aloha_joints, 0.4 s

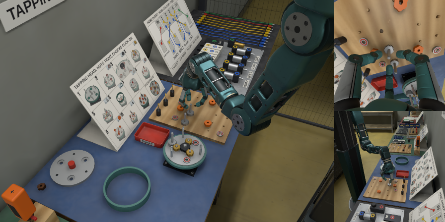R joints 22 11 94 -10 -66 -165, 471 -175 68, -1 1 -100, -81 59 1, 39, tips 0 -28 153, 24 14 152, -24 14 152. Torso joints 827. Base. Camera -31 573 846, 47 -56 -68, -77 -64 -1
[0.382, 0.188, 1.633, -0.169, -1.151, -2.878, 0.26, 0.000, -0.028, 0.153, 0.024, 0.014, 0.152, -0.024, 0.014, 0.152, 0.827, 0.000, 0.000, 0.000]

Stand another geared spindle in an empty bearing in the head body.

[0.372, 0.184, 1.531, -0.229, -1.052, -2.782, 0.26, 0.000, -0.027, 0.153, 0.023, 0.014, 0.152, -0.024, 0.014, 0.152, 0.827, 0.000, 0.000, 0.000]
